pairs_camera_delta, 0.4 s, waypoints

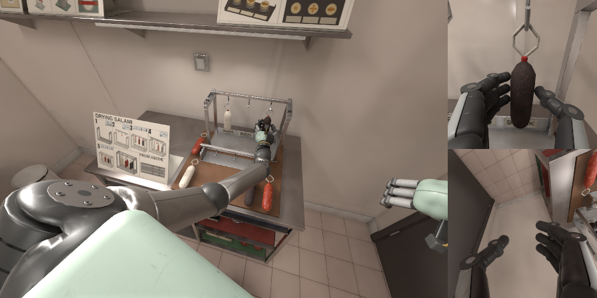R 451 133 412, 28 31 91, -84 -39 38, 45, tips 0 -32 145, 23 31 146, 0 31 147, -23 31 146. L 231 -128 915, 24 -71 66, 97 19 -15, 41, tips 0 30 145, 23 -28 147, 0 -29 147, -23 -28 146. Base. Camera 1588, 0 -69 -72

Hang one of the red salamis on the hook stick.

R: position x=+0 y=+0 z=+0 rotation rx=-0.1 ry=+0.0 rz=+0.0 grip=+1 thumb thumb_x=+0 thumb_y=+0 thumb_z=+0 index index_x=+0 index_y=+0 index_z=+0 middle middle_x=+0 middle_y=+0 middle_z=+0 ring ring_x=+0 ring_y=+0 ring_z=+0 | L: position x=-2 y=+5 z=-6 grip=+10 thumb thumb_x=+0 thumb_y=+5 thumb_z=+0 index index_x=+0 index_y=-5 index_z=+0 middle middle_x=+0 middle_y=-6 middle_z=+0 ring ring_x=+0 ring_y=-5 ring_z=+0 | base forward=+0 left=+0 turn_left=+0.0
